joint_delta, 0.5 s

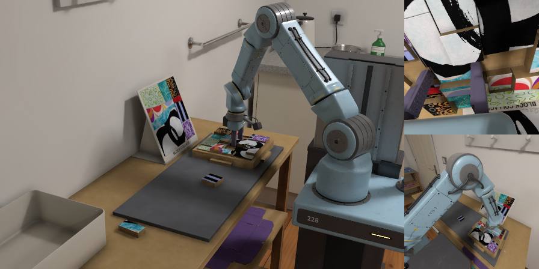R joints 112 42 -8 111 4 32 -47, -166 -422 51, 1 0 -100, 100 0 1, 55. Torso joints 545. Camera 1424 166 757, -85 -38 -37, -42 91 3

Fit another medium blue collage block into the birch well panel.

R470459487510485537513500
